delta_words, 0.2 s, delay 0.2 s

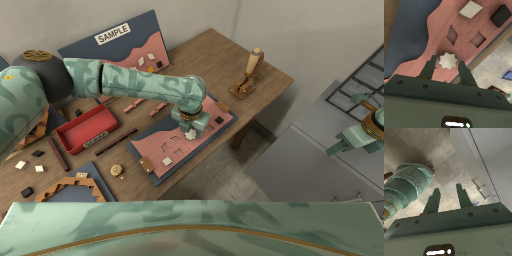R 431 473 197, 0 100 -1, 95 1 30, 38. L -5 536 292, 0 100 1, 90 1 -44, 50. Base. Head 0 60. Camera 586, 0 87 50, 100 0 0

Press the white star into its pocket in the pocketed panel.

R right 0 open 1 L up 1 near 1 tipaway 0
